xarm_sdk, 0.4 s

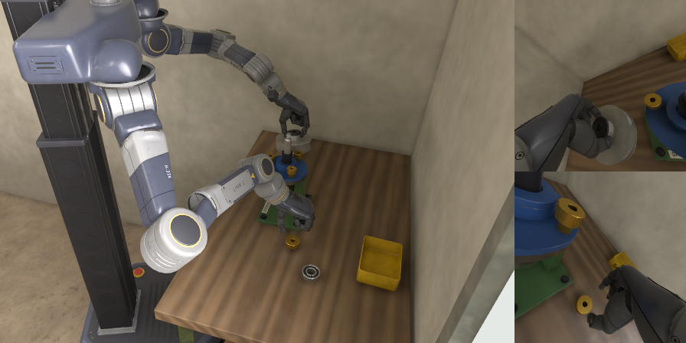R 460 -197 71, 0 -1 -100, 100 0 0, 32, tips 15 14 124, 15 79 125, 6 43 74, -10 40 66, -21 39 59. L 505 103 186, 0 0 -100, -100 0 0, 19, tips 17 -23 124, 17 -70 125, 6 -45 63, -10 -42 56, -22 -41 51. Base. Camera 248 -970 821, 11 81 -58, 99 -12 2
right.set_servo_cartesian([460.0, -196.8, 70.9, 180.0, 0.4, 90.1])
right.set_gripper_position(283)
right.move_thumb(15.2, 14.3, 124.1)
right.move_index(14.6, 79.3, 125.3)
right.move_middle(5.9, 43.3, 74.1)
right.move_ring(-9.6, 40.1, 65.8)
right.move_little(-21.2, 39.3, 59.3)
left.set_servo_cartesian([504.9, 103.3, 186.5, -179.8, -0.3, -90.2])
left.set_gripper_position(167)
left.move_thumb(17.4, -23.5, 124.3)
left.move_index(17.4, -69.7, 125.3)
left.move_middle(6.5, -44.9, 62.6)
left.move_ring(-9.8, -42.0, 56.0)
left.move_little(-21.8, -41.2, 50.8)
base.move(0.0, 0.0, 0.0)

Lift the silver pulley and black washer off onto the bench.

right.set_servo_cartesian([459.9, -197.0, 71.2, 179.9, 0.4, 90.1])
right.move_thumb(15.3, 14.4, 124.1)
right.move_middle(5.9, 43.3, 74.2)
right.move_ring(-9.6, 40.5, 65.6)
right.move_little(-20.8, 39.3, 58.7)
left.set_servo_cartesian([511.6, 125.8, 115.1, -179.6, -0.3, -90.2])
left.set_gripper_position(31)
left.move_thumb(20.0, -51.5, 115.2)
left.move_index(19.5, -42.4, 115.3)
left.move_ring(-9.9, -42.2, 55.8)
left.move_little(-21.1, -40.4, 51.5)
